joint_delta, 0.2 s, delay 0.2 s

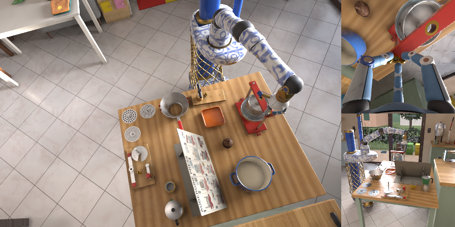R joints 9 55 35 51 -28 83 -91, 661 52 261, -3 -1 -100, -32 95 0, 22, tips 0 -20 147, 16 8 146, -16 9 146. Torso joints 563. Base. Camera 1011 -450 1264, -43 1 -90, 24 97 -11

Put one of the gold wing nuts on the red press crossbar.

R491480502539503480526556t500466498i524516501m476514501 B500500500
